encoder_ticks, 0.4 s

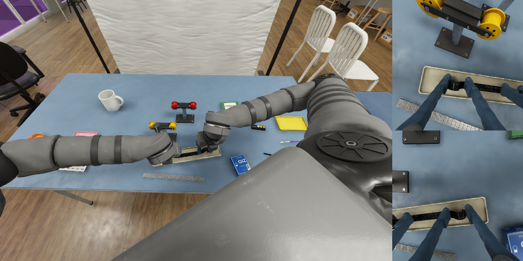R joints 58 64 -91 138 -162 94 71, 356 -250 24, 22 -1 -98, -34 -94 -7, 37. L joints 79 6 -111 110 -156 84 72, 411 -107 26, 34 -20 -92, -36 -93 7, 33. Camera 83 -38 638, 51 -30 -81, -51 -86 0
2709,2779,1015,3614,204,3117,2851,37,2950,2118,790,3301,270,3002,2862,33

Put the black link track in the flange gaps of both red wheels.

2653,2862,1051,3631,244,2948,2888,27,2912,2196,829,3329,275,2923,2869,27
